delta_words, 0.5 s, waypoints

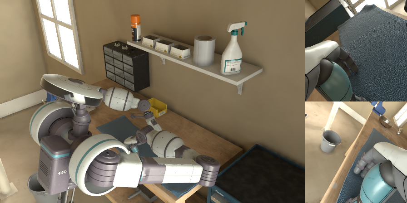R -163 1229 1449, -1 100 3, -68 -3 74, 66, tips 21 15 153, 29 101 155, 6 101 154. L -18 1229 1574, 3 100 -2, -67 3 74, 66, tips 21 -15 153, 30 -101 154, 6 -101 155. Camera 1255, -1 50 86, 100 3 0

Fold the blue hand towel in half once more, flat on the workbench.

R right 1 down 3 tipaway 0 close 8t501505500i500495500m500495500 L left 1 down 4 away 1 close 10t500494500i500505500m500505499
